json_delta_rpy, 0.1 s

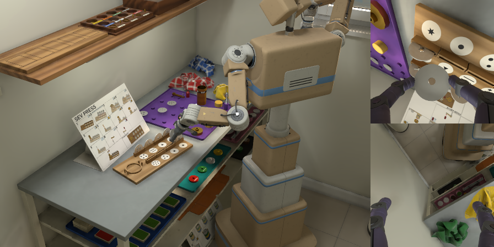R 359 -390 327, 0 0 -100, 0 100 0, 126, tips 0 -74 146, 0 74 147. L 135 538 105, 65 8 -76, -60 66 -45, 51, tips 0 33 146, 0 -34 146. Base. Camera -1530 1181 1285, 78 -33 -53, -39 -92 0

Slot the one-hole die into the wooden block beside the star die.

{"left": {"position": {"x": -0.7, "y": 3.4, "z": -4.8}, "rotation": {"roll": 3.0, "pitch": 0.8, "yaw": -2.7}, "grip": 0.28}}
